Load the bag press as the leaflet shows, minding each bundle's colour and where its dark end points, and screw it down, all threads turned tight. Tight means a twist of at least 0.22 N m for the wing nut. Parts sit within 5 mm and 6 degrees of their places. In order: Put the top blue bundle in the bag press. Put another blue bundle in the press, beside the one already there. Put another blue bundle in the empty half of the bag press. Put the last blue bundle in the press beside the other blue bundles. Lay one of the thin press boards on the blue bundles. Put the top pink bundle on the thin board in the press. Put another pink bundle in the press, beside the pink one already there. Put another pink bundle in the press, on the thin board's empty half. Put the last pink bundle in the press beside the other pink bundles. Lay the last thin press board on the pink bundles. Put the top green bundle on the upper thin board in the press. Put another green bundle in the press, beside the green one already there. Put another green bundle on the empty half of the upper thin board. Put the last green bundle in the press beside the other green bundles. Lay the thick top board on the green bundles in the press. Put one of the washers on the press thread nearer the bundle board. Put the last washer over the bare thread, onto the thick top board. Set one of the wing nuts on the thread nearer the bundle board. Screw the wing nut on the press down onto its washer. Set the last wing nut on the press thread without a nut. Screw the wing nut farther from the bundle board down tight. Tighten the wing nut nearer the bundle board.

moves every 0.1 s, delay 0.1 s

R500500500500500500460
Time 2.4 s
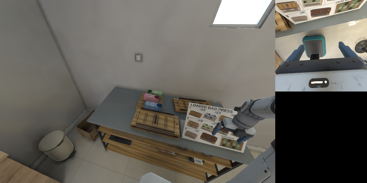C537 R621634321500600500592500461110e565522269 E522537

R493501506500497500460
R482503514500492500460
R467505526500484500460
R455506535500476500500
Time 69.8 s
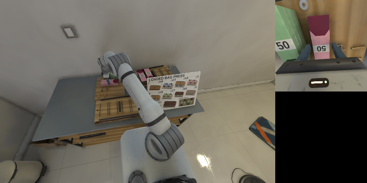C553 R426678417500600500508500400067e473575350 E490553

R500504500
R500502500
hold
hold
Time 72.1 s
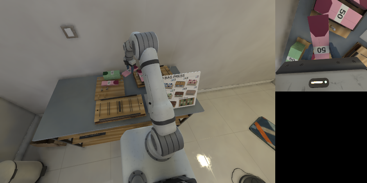C553 R486653430500600500579500438049e506551350 E490553

R563499514500465500500
R563500514500465500500
R564500514501466499500
R564500514501468499500
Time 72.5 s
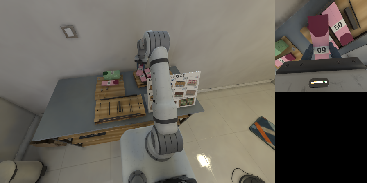C553 R511653435499600500598501482049e518552353 E490553

R563501513500471499500
R562505513500473500500
R561511513500477500500
R558519513500484499500
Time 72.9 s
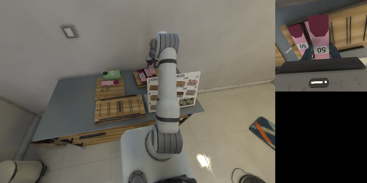C553 R536655441499600500598501519049e531556357 E490553

R550527511500491499500
R533530507
R516527503
R505516501
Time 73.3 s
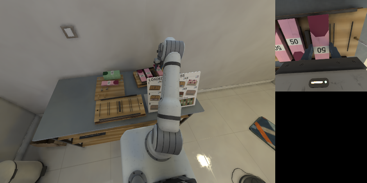C553 R551666444500600499596500527049e538566362 E490553

hold
hold
hold
hold
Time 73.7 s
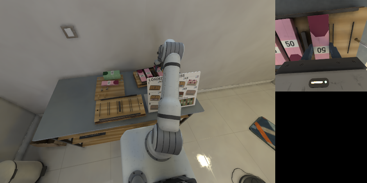C553 R551667444500600500596500527049e539566362 E490553

hold
R499504499
R499508499
R499511500
R500510500
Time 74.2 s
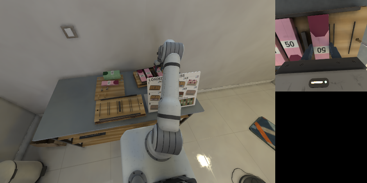C553 R551669444500600500596500527049e538568363 E490553

R500507500
R500505499500500500512
R500502500
hold
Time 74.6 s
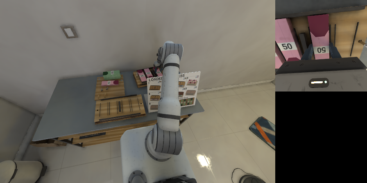C553 R551672444500600500596500527055e538569363 E490553

hold
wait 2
R500489500
R498477499
R488464497
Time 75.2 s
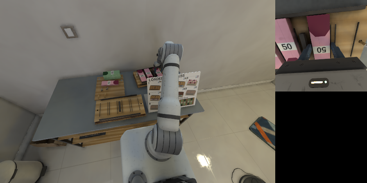C553 R551670444500600500596500527061e538567362 E490553

R474461494500499500506
R456467491500495500500
R443478488500490500500
R436488486500484500500
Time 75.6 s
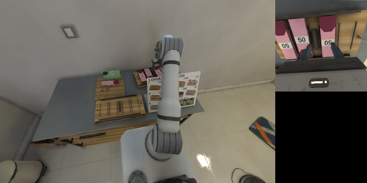C553 R538657441500600500595500531067e530557357 E490553

R435493486500481500500
R435497485500478500500
R434498485499476500500
R434499486499475501500
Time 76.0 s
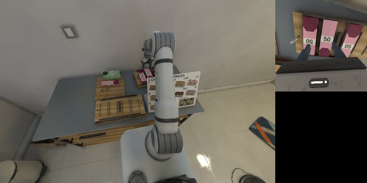C553 R516654437501600500586499552067e520552354 E490553

R434500486500474501500
R434500486500473501500
R434500485500473500500
R434500486500473500500
